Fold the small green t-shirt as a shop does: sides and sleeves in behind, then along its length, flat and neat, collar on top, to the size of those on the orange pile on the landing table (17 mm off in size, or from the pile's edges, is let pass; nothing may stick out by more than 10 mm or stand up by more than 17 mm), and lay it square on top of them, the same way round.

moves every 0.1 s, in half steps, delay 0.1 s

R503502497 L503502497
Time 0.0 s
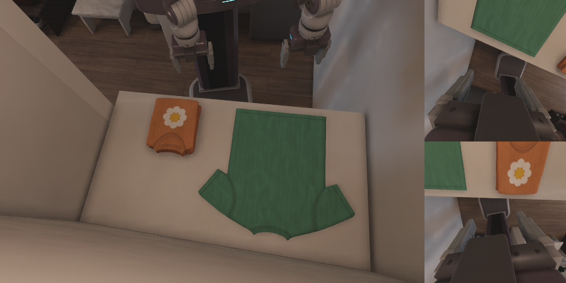C570 R471677373500600500400500492094e461552386 L551674372500600500400500492094e545551390

B502503498
B505512494
R504502498 L504504498 B511523487
B517534481
B522544476
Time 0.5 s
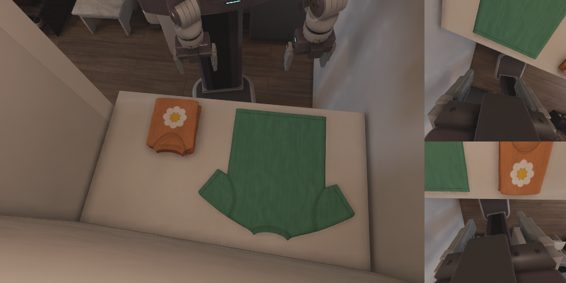C570 R475677371500600500400500495094e465553385 L555674368500600500400500495094e549551387

B525551473
B527556470
B528557469
B528556469
B526553471
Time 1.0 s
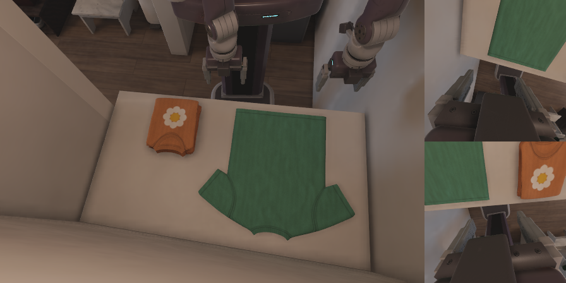C570 R498677358500600500400500505094e487552374 L577674347500600500400500505094e570551368

B523548473
B520540478
B515530483
B509519489
B504508495
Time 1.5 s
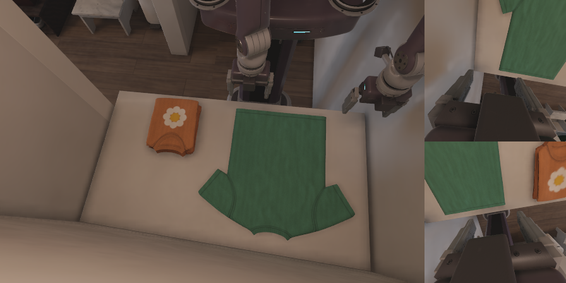C570 R514677347500600501401499514094e506552363 L592674328500600501401500514094e588551349

hold
hold
hold
hold
hold
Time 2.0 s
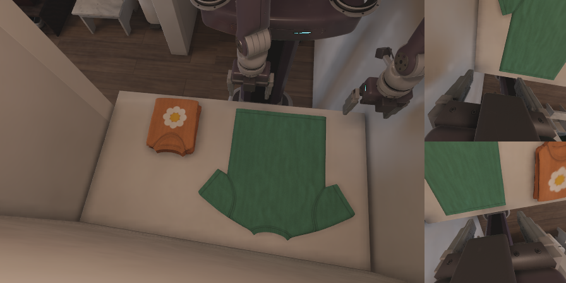C570 R513677347500600500401500514094e506552363 L591674329500600500401500514094e589551348

hold
hold
R499502502 L499502502
R500510500e500510500 L500510500e500510500
R500526500e500524500 L500526500e500524500
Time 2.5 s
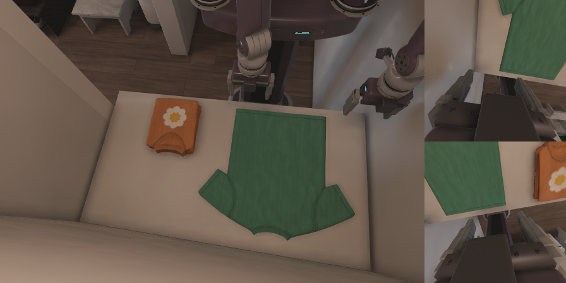C570 R513677347500600500401500514094e507552363 L591674328500600500401500514094e589551348

R499542502e501540498 L499542502e501540498
R499552502e502548494 L499552502e502548494
R499552502e502550494 L500552500e502548494
R499548502e503546497 L500548500e500546497
R500544503e500542500 L499544502e500542500
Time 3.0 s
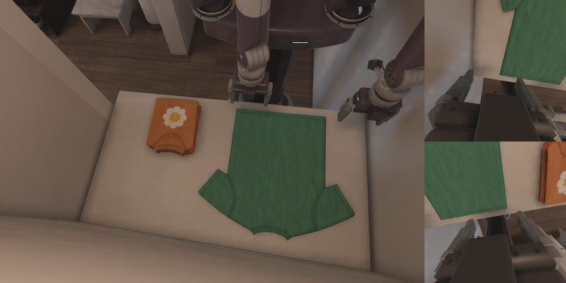C570 R513690347500600501401500514094e507565361 L592687328500600500401500514094e589564347

R500542503e500542503 L499542502e499540502
R500534500e496536507 L500534503e498534509
R500520500e495522509 L500518503e498520512
hold
hold
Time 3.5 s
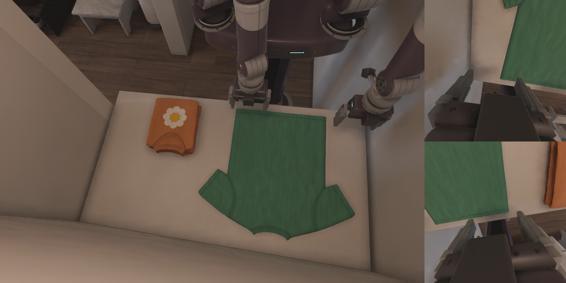C570 R513697347500600500401500514094e507572363 L592694329500600500401500514094e589571348

hold
L500504500
R500502500500500500497 L500502500500500500496
R494502492 L490506502
R486502479500500500496 L476512507500500500495
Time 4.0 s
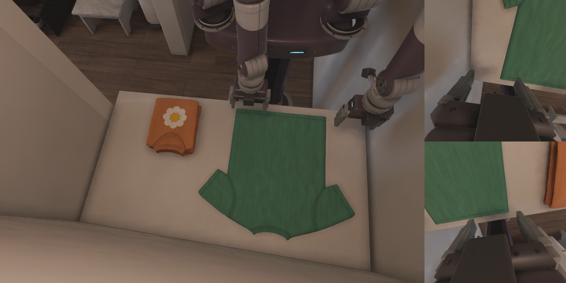C570 R513697347500600501401500514091e507572363 L591694328500600500401500514090e589571348

R480504468 L465518508
R475504461500500500495 L458522510500500500494
R473504457 L453524513
R472506452499500502495 L449524515499500502493
R471508450 L446526515
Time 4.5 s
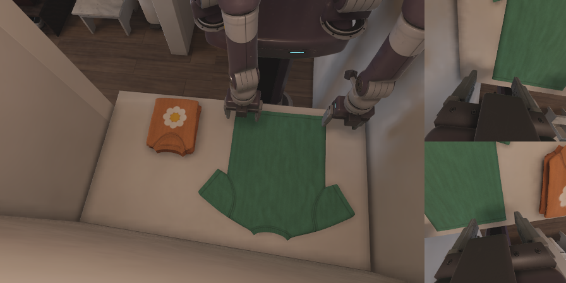C570 R508697337500600501401500514077e502574358 L581699331500600500401500514072e583574345

R471510448499500502494 L443528516500500500492
R469512446 L439528517
R468514445498500499494 L435526516500498500492
R466516444 L432526520
R466518444499498502494 L429526520499500502492
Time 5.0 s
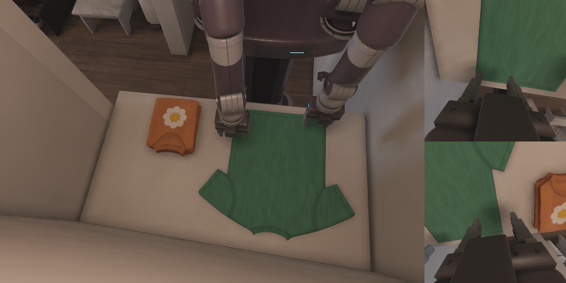C570 R500700322501600501401500514065e496579351 L566707336501600500401501513056e569580341

R468520445 L428526519
R470522445499500502493 L427524520500500503492
R470522445 L427524520
R469524446497500500494 L425524522
R471526448 L427522523
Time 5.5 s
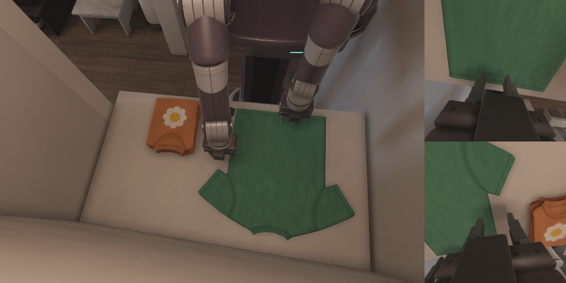C570 R491706307500600501401500513046e490588342 L547714342500600500401500514040e553587347

R471526450497500500494 L427520523
R474526453 L427520523
R476526454 L430518525499500502497
R477528458 L431518524500500503497
R478528461 L434516524
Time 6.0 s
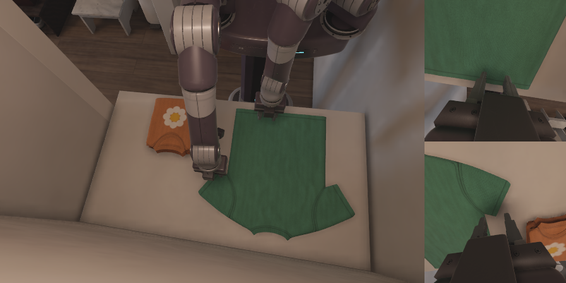C570 R483713292500600500401500513040e485601334 L527720349500600500401500514037e534594354

R479530465 L438516522
R483534468500500500497 L442516520500500500500
R484536472 L448516517
R487536474 L452514515
R491532480 L457514511
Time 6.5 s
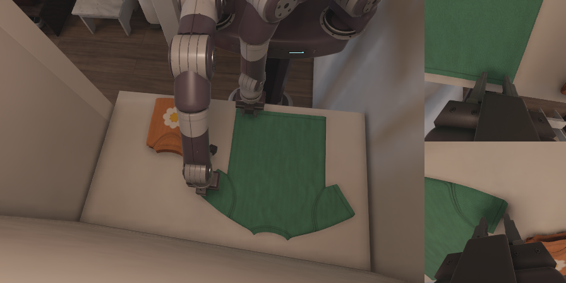C570 R478721284501600501401500513037e482611330 L515724354501600500401501513037e522598357

R493528484 L463512511
R495518488 L474508507
hold
hold
hold
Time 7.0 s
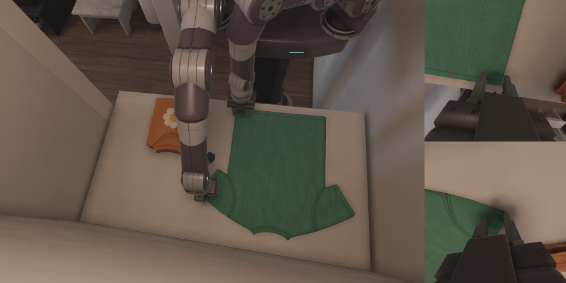C570 R477726281500600500401500513037e481619329 L508726356500600500401500513037e516600359

hold
hold
R500502503
hold
hold
hold
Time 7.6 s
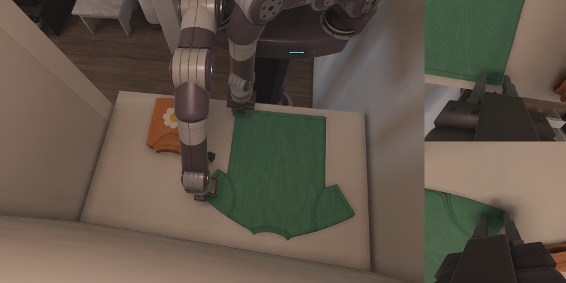C570 R477726281500600500401500513037e481619329 L508726356500600500401500513037e516600359

R502504501 L503504503
R503506503499498502500 L506508502
R504508501 L509510502
R503508500 L509510502
R502508501 L509508502502498501500
R502506501 L509508502
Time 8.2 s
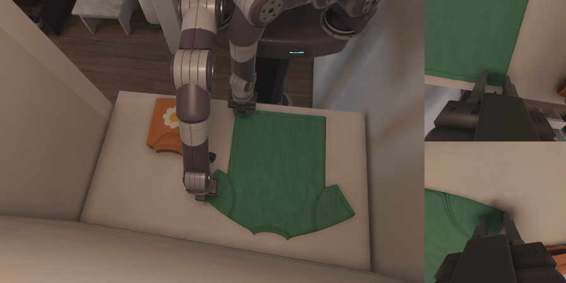C570 R477728281500600500401500512037e481620328 L509728356501600500401501514037e516602359

hold
R502502501 L503502503
hold
hold
hold
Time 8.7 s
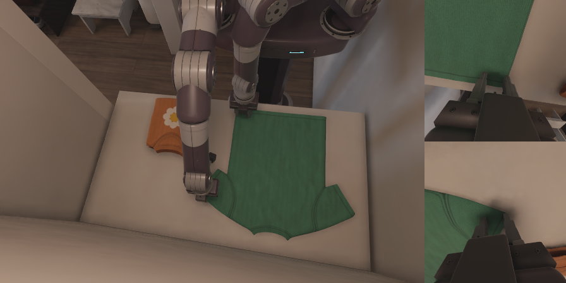C570 R477729281500600500401500512037e481620328 L510729356500600501401500513037e519603360

hold
hold
L500502503
hold
L502502501
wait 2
R502502501
R502504501 L502504501
R502506501 L502506501
R502508501 L500506503
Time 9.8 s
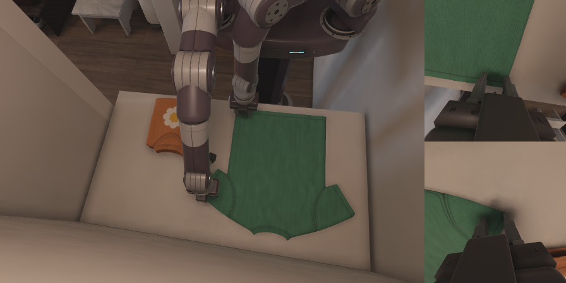C570 R477729281500600500401500512037e481621328 L511729356500600501401500513037e519603360

R502508501 L500506503
R502506501 L502506501
R500506503 L502506501
R500506503
R502506501
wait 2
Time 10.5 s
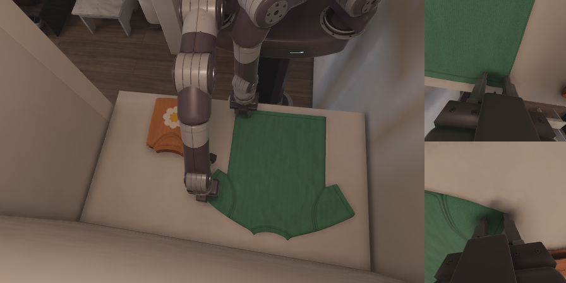C570 R477730281500600500401500512037e481622328 L510730357500600500401500513037e519604360

hold
R502506501500500500493 L502506501500500500494
R503506503 L503506500
R504506501500500500493 L503504500500500500496
R506508502 L506504499
R507506501500500500496 L506506499500500500495
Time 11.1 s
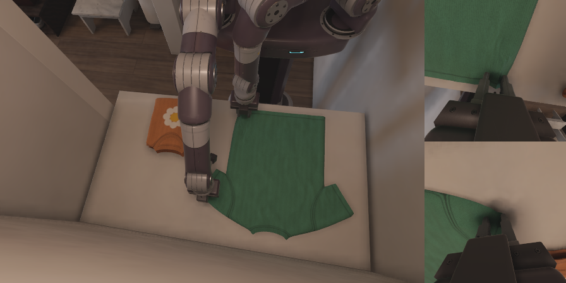C570 R478730281500600500401500512026e482622328 L511730357500600500401500513027e519604360

R507506501 L506506499
R506506502500500500495 L506504499500500500496
R506508502 L507506501
R504508501500500500496 L504506501500500500495
R506506502 L507506501
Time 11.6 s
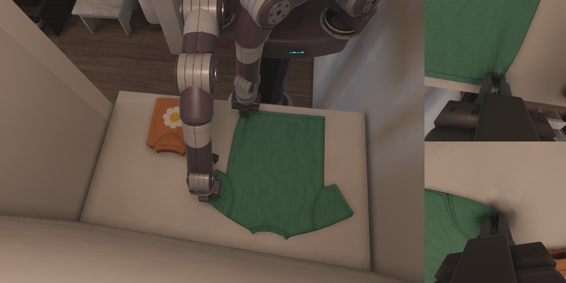C570 R479730281499600500401500512014e482622328 L512730356500600500401500513013e520604360

R506506502500500500496 L507506501500500500496
R507508501 L507506501
R507508501500500500497 L507506501500500500497
L507506501
R506506502 L507506501
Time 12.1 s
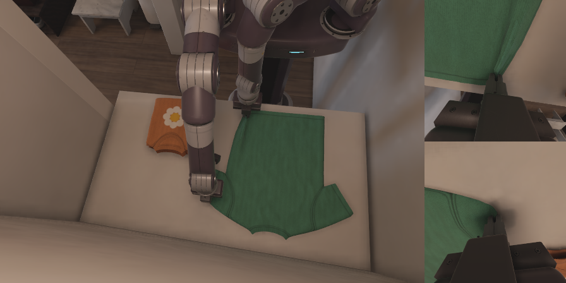C570 R480730281499600500401499512005e483622328 L513730356500600500401500513004e521604360

R506506502 L507506501
R506508502 L507506501
hold
R503506503
R502506501
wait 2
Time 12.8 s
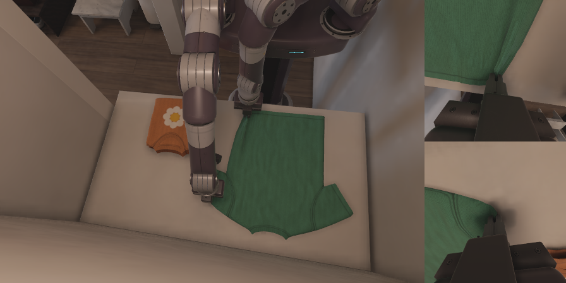C570 R481730281499600500401499512005e484622328 L514730356500600500401500513004e522604360

R504490501496500499500 L504502501
R507474501490502500500 L504496501
R510464500486502501500 L504492501
R513462500486500501500 L506490502
R517464498486500501500 L507490501
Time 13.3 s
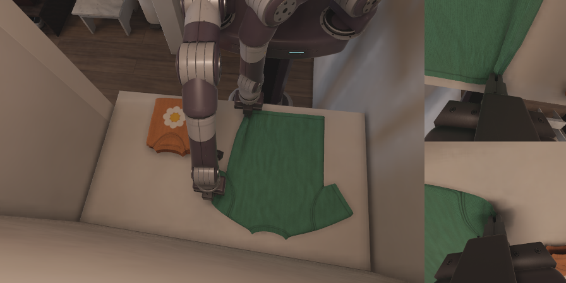C570 R483725281499600492401500513004e485615329 L515728356500600500401500513004e523603360

R521466499486500501500 L507490501
R525466497486500501500 L507492501
R530468498486500501500 L507492501
R534472497486500504500 L506490499501502506500
R537476496489500507500 L510490500501502511500
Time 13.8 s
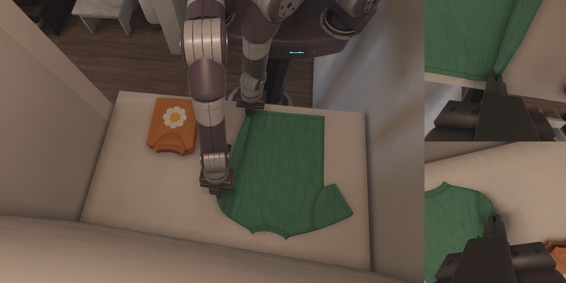C570 R490715280497597478401500513004e490603334 L516725355498600500401498513004e527599361

R542476496488500508500 L516492500501500514500
R544478497488500508500 L517494501501500514500
R545482496485498509500 L516496503501500514500
R545486496485498509500 L513496503503500515500
R546488494488500508500e520502514 L515498504504500514500e553508515
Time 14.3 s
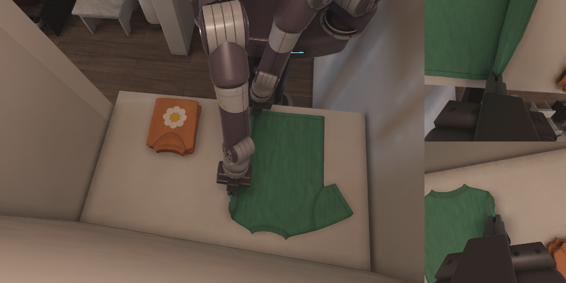C570 R501709278489593466401493513004e500600339 L519723355484599502402484513004e549602369

R548492495488500508500e518502507 L516500503503500515500e530500498
R549498494490500510500 L514500501503500515500e516496487
R549500494495500509500 L511500499501500514500e511496483
R548502495498500509500 L511502499501500514500e512498482
R545504496499500507500 L511502499500500516500e512502482
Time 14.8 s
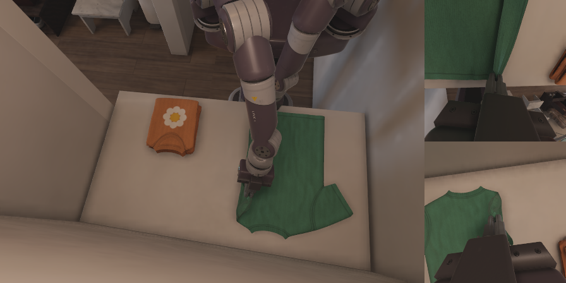C570 R513707276482590460402487513004e508602341 L522722355472596504405472512004e553601367

R528506497 L507502498
hold
Re497510510 Le498500499
hold
hold
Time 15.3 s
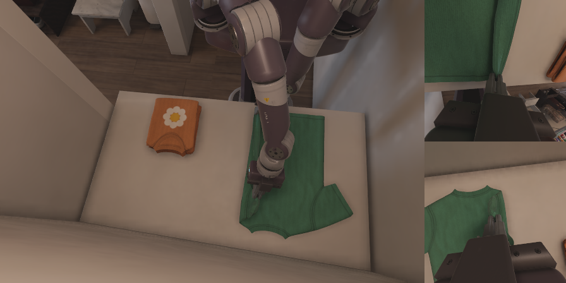C570 R518709276480590460402484513004e513605342 L524722355467594504406467512004e555601365

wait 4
R499502502
hold
hold
R500500500
hold
R508500499500500503500 L502500501502500504500
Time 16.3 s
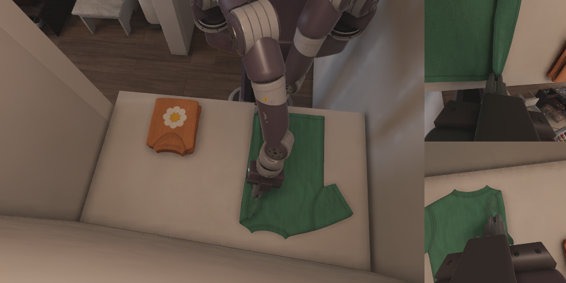C570 R517708276480590460402484513004e512605342 L524722355467594504406467512004e555601365

R523500498501498506500 L504498501502500510500
R534504497501498506500 L507498501501500514500e516502490
R537510496501500506500 L507502501501502514500
R535514495499500507500 L508504499500500513500e510508482
R533518498499500507500 L508506499500500513500
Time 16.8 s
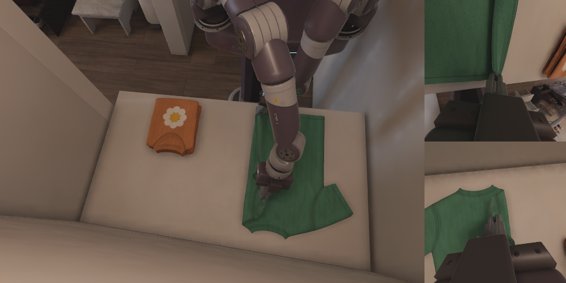C570 R524709275476589461403480512004e519610342 L525722355458591506410458512004e558602362

R530520498501500506500 L507506501503500513500
R528522497501500506500 L507506501503500513500
R525522497501500506500 L506506499500500513500
R523522498501500506500 L506504499500500513500
R520524498501500506500 L504506501501500514500e509516474
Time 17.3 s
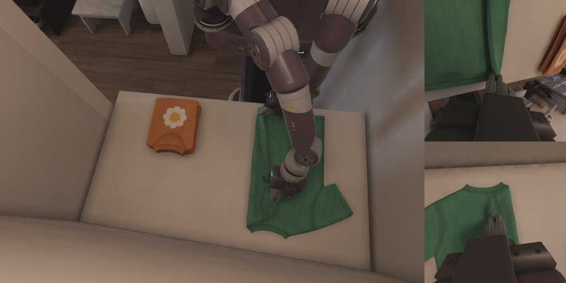C570 R531714274471588461404474513004e524617341 L527723354449585507415448511004e562605359

R517526498499498504500 L504508501503500513500
R514526499501498506500 L503508500503500513500
R511526499499500507500 L502506501500500513500e513520475
R509528502499500507500 L503506503500500513500
R504528501501500506500 L502508501503500513500
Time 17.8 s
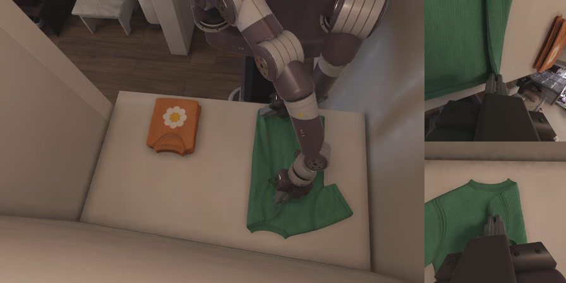C570 R536721273466586462406469512004e528627341 L528724354439578508422438511004e565610352

R503522500 L502506501502500510500
R500512500499500502500 L500504503
hold
hold
hold
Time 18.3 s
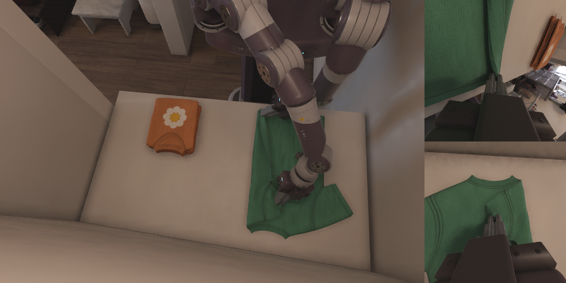C570 R536725273464585462407466512004e529633341 L528725354433574509427433510004e567614349

R496494502 L499500502e497500495
R489486504e498492499 L496498502e493498489
R485482503 L493496502
R483482504 L493498502
R483484504 L493498502
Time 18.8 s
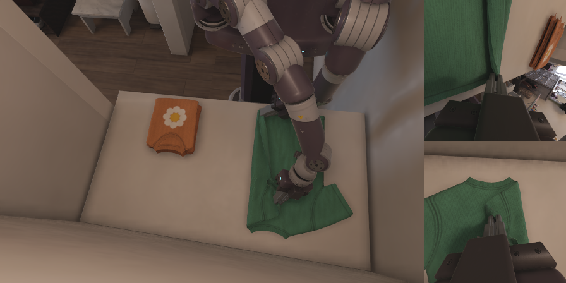C570 R534722273464585462407466512004e527628341 L527724354434574509426433510004e566613348

R485486503 L493498502
R487492503 L493498502
R487496503 L493500502
R490500502 L493500502
R493506502 L493502502
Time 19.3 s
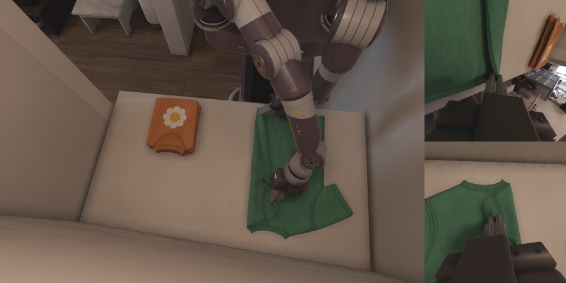C570 R531719274464585462407466512004e526625341 L525724355434574509426433510004e565612349

R493514502
R496520502 L496506502
R497520503 L496506502
R499518502500500500500 L496506502
R499512502 L499504502
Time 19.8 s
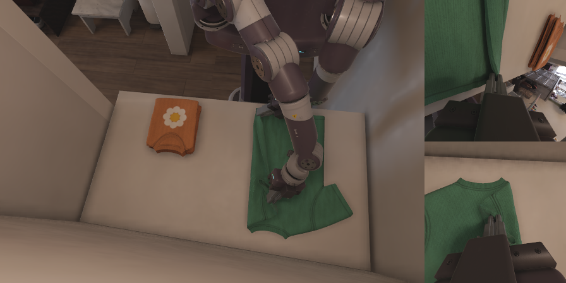C570 R530722274464585462407466512004e525627341 L524724355434574509426433510004e564613349

hold
hold
hold
hold
R496490502 L499500502
R493480502 L499500502500500497500
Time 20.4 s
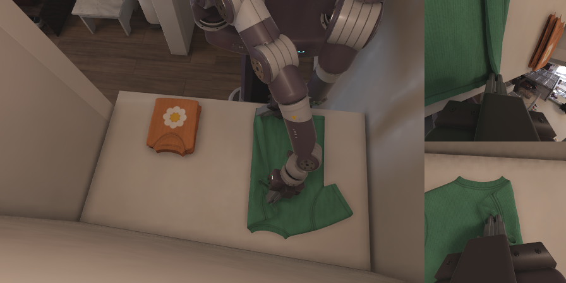C570 R529723274464585462407466512004e525628341 L524725355434574509426433510004e563613349

R490472502 L496500502498500496500
R489470504 L496502502499500494500
R486470504 L496502502499500494500
R483474504501500498500 L496500502498500493500
R481476505502502491500 L496500502498500493500
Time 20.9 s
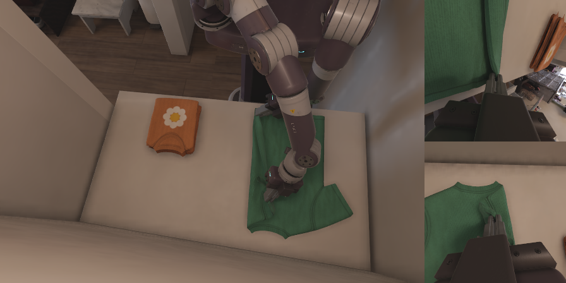C570 R527716275464585462407466512004e524621341 L523725355437577508424436510004e562612351

R479478504501502483500 L496500502499500492500
R476482504501502480500 L496500502499500492500
R476484504502502478500 L496500502498500493500
R475486505502500478500 L494500501498500493500
R473490504501500480500 L496500502499500492500
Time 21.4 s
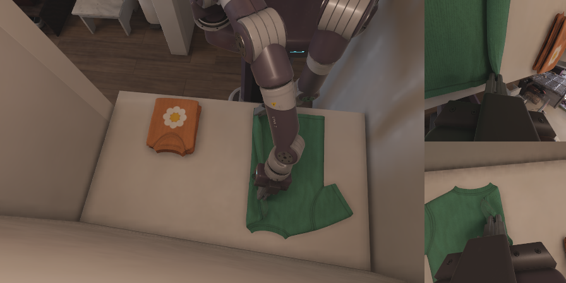C570 R520710276480591463402483513004e514608341 L522724355443582507419443511004e558608354

R471496504501500486500 L496500502501500493500
R471500504502502491500 L496502502499500494500
R469502506501502496500 L496502502499500494500
R469502506 L496500502499500494500
R469502506 L499500502499500494500
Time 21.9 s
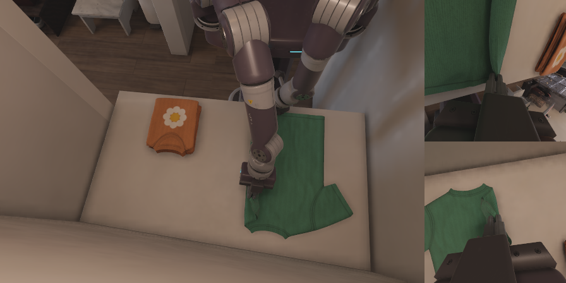C570 R513710276487592464401491513004e508605341 L521724355448585507416447511004e556607355

R475504505 L499502502498500496500
R485502503
hold
hold
hold
hold
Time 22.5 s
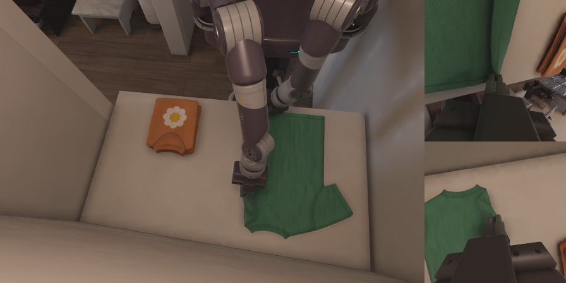C570 R509710277487592464401491513004e505604341 L521724355450586506415449512004e555606356

R493500502
R487500503 L499502502
R482500503
R478500505 L497502500
R478500505500500497500 L497502500
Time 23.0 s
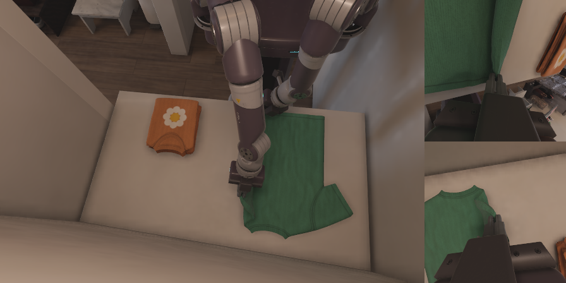C570 R506710277487592464401491513004e504603341 L521724355450586506415449512004e554606356

R476502504499500494500
R476506504498500493500 L499502502
R478508505499498492500
R482508503499500492500 L499502502
R487508503498500493500 L499504502
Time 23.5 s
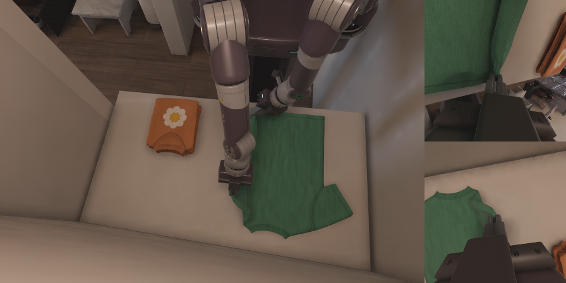C570 R500711278493593464401497513004e498602340 L520724355450586506415449512004e554606356

R493506502498500496500
hold
hold
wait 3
R507500501 L502500501
R516502500500500503500 L502500501502500501500
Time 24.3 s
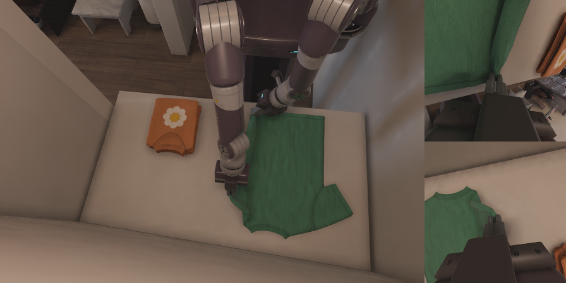C570 R498712278495593463401500513004e496602340 L520725355450586506415449512004e554606356

R523502498501500506500 L503500503502500504500
R527500499501500506500 L504500501501500506500
R530502498501500506500 L504500501501500506500
R531502497499500507500 L504502501501500506500
R534502497499500507500 L504502501501500506500
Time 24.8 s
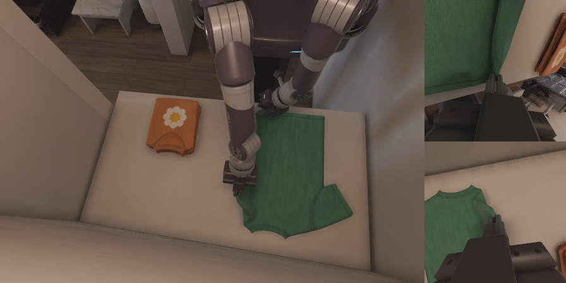C570 R504712278491593463401496513004e501604341 L521724355447584507416446511004e555607355

R535502498499500507500 L504502501501500506500
R538502498498500509500 L506502502501500506500
R538504498498500512500 L504500501501500508500
R538506495496500515500 L504502501501500508500
R538510495497498516500 L506502499499500507500
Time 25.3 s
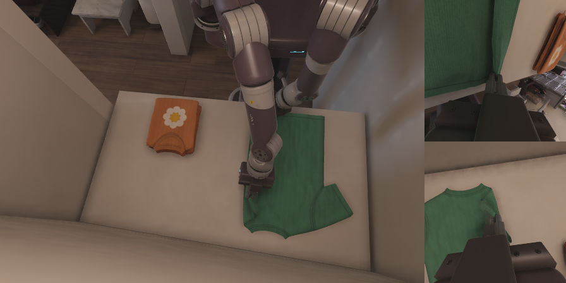C570 R514712277483591462402487513004e509608342 L522724355442581508420441511004e558609353

R537514496497498516500 L506502499501500506500
R535516498500500516500 L504502501502500507500
R531520497501500514500 L503504503502500507500
R528524497501500514500 L504504501501500506500
R524526499501500514500e532540493 L504504501501500506500
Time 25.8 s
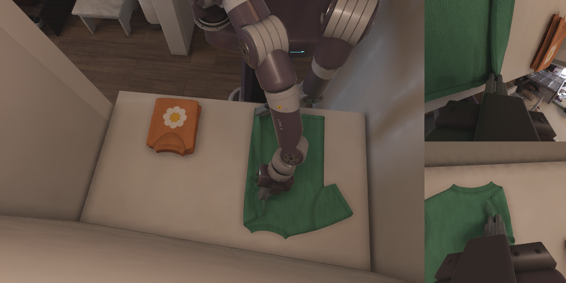C570 R523716275470588462405473513004e519617342 L523724355437577509424436510004e561611351

R520526498501500514500 L504504501499500507500
R517526498500500513500 L502504501501500506500
R511524499500500510500 L502504501501500506500
R509520502501498508500
R506518502501498508500 L502502501500500503500
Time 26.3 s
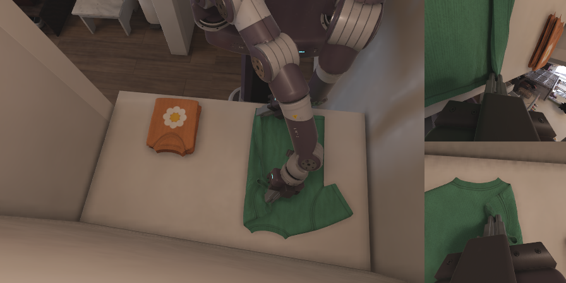C570 R528723274459583463409461512004e526630341 L524725355432573509428432509004e564614349

R503510500
hold
hold
hold
R502502501500500500505 L502502501500500500505
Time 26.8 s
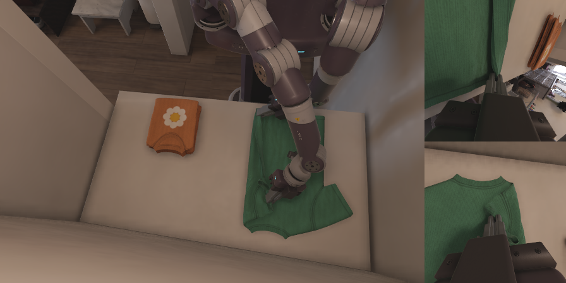C570 R529724274457582463410458511004e527633341 L524725355432572509428431509004e565615349

R504502501500500500510 L504500501500500500510
R507500501 L507500501
R510500500500500500506 L508498499500500500506
R510500500 L508498499
R508500499500500500504 L507500501500500500504
